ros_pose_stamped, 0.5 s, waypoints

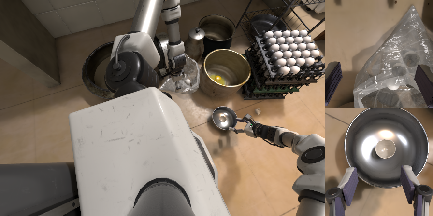R 537 81 109, -17 53 -83, 89 45 10, 60. L 299 445 140, 0 0 -100, 0 100 0, 96. Camera 73 54 875, 13 34 -93, 93 -36 0
right_pose: {position: {x: 0.5373, y: 0.0812, z: 0.1095}, orientation: {x: -0.486, y: -0.824, z: -0.191, w: 0.218}}
right_gripper: {position: 0.0600}
left_pose: {position: {x: 0.2989, y: 0.4451, z: 0.1402}, orientation: {x: 0.000, y: -1.000, z: 0.001, w: 0.001}}
left_gripper: {position: 0.0960}

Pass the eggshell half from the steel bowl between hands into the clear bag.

right_pose: {position: {x: 0.5331, y: 0.1063, z: 0.0779}, orientation: {x: -0.610, y: -0.701, z: -0.243, w: 0.277}}
left_pose: {position: {x: 0.2989, y: 0.4450, z: 0.1401}, orientation: {x: 0.000, y: -1.000, z: 0.001, w: 0.001}}
